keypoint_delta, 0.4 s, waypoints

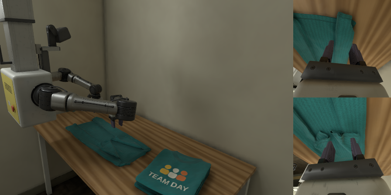R -187 577 1237, 0 100 0, 80 0 60, 45. L -387 578 1505, 0 100 0, 80 0 60, 45. Base. Camera 690, 1 29 96, 100 -3 0

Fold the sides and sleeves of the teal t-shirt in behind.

R500500500500500499501500499 L501500500501499498500499499 B500500556
